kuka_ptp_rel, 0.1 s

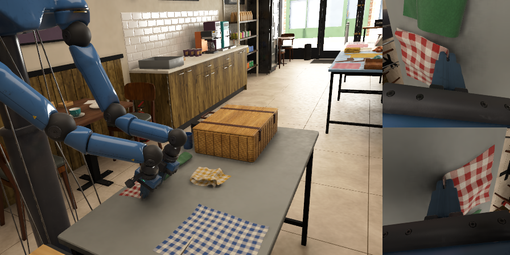R joints -31 34 38 21 -90 -60, 437 94 819, -42 16 -89, -90 0 43, 3. L joints 1 17 67 9 -109 -88, 437 188 820, -42 -16 -89, 90 -1 -43, 3. Torso joints 764. Base. Camera 1138 -663 1451, -49 80 -34, 87 49 -7

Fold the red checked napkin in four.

R: PTP_REL {A1 -0.32, A2 -1.57, A3 3.50, A4 -1.26, A5 0.00, A6 0.61}
R: GRIP(0.0)
L: PTP_REL {A1 -0.11, A2 -1.07, A3 2.33, A4 -0.23, A5 1.24, A6 -0.09}
L: GRIP(0.0)
